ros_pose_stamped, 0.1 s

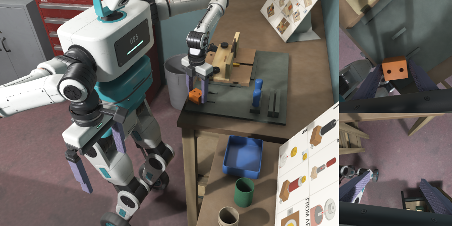R 346 -448 1101, 0 0 -100, 0 -100 0, 128. L 313 154 888, 0 0 -100, 95 -30 0, 68. Base. Camera 775 -795 1707, -41 64 -65, 87 48 -7
right_pose: {position: {x: 0.3462, y: -0.4482, z: 1.1008}, orientation: {x: -1.000, y: 0.000, z: 0.000, w: 0.000}}
right_gripper: {position: 0.1280}
left_pose: {position: {x: 0.3133, y: 0.1538, z: 0.8876}, orientation: {x: -0.807, y: -0.590, z: 0.002, w: 0.000}}
left_gripper: {position: 0.0681}
base: {forward: 0.0000, left: 0.0000, turn_left: 0.000}

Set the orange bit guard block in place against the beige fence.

left_pose: {position: {x: 0.3133, y: 0.1539, z: 0.8876}, orientation: {x: -0.807, y: -0.590, z: 0.002, w: 0.000}}
left_gripper: {position: 0.0281}
base: {forward: -0.0001, left: 0.0000, turn_left: 0.000}
